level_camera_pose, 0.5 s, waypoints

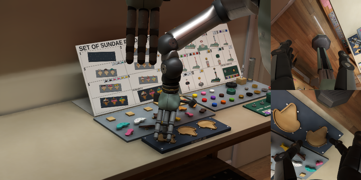R 142 712 1476, 0 100 -1, -26 -1 -97, 76, tips 0 -48 145, 23 101 130, 0 46 147, -23 98 133. L 24 258 934, 0 100 0, 4 0 100, 126, tips 0 76 145, 23 -74 147, 0 -74 147, -23 -74 147. Base. Camera 765, 1 36 93, 100 -4 0
R535678619500600499474499403076t500500500i500500500m500500500r500500500 L506564484500600500504500600126t500500500i500500500m500500500r500500500 B500500500

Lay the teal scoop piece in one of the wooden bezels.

R535677619500600499474499403087t500492502i500501499m500508502r500504496 L506565484500600500504500600126
